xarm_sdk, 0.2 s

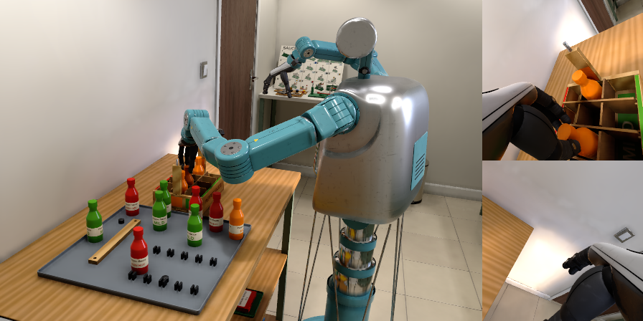R 493 -244 323, 0 0 -100, 100 0 0, 96, tips 15 -12 123, 21 106 124, 4 106 125. L 540 279 129, 0 2 -100, -87 49 0, 25, tips 16 -27 124, 21 -67 125, 4 -66 126. Base. Camera -379 1369 664, 51 -79 -33, -83 -55 4
right.set_servo_cartesian([493.2, -244.4, 323.2, 180.0, 0.0, 90.0])
right.set_gripper_position(850)
right.move_thumb(15.0, -12.0, 123.1)
right.move_index(21.2, 105.6, 124.3)
right.move_middle(4.0, 106.3, 125.3)
left.set_servo_cartesian([540.3, 279.0, 128.6, 179.8, 0.9, -119.1])
left.set_gripper_position(220)
left.move_thumb(15.7, -26.6, 124.4)
left.move_index(21.0, -66.5, 125.0)
left.move_middle(4.1, -66.3, 125.8)
base.move(0.0, 0.0, 0.0)

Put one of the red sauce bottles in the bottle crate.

right.set_servo_cartesian([493.2, -244.4, 323.3, 180.0, 0.0, 90.0])
left.set_servo_cartesian([540.4, 279.0, 128.5, 179.8, 0.9, -119.1])
left.set_gripper_position(297)
left.move_thumb(15.8, -22.4, 124.4)
left.move_index(21.0, -70.4, 125.0)
left.move_middle(4.1, -71.0, 125.8)
